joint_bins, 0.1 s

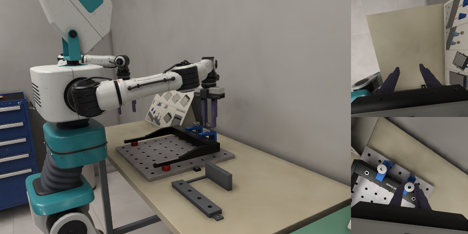R joints 97 16 -93 57 -84 93 -158, 589 -123 981, 0 0 -100, 34 -94 0, 32. L joints 129 68 -123 117 -76 88 132, 388 325 996, 0 0 -100, 100 -5 0, 69. Torso joints 361. Base. Camera -185 -1121 1337, 50 83 -24, 85 -53 -5

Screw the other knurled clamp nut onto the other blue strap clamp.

127 128 128 128 128 127 128 0 128 128 128 128 128 128 128 138 128 128 128 128
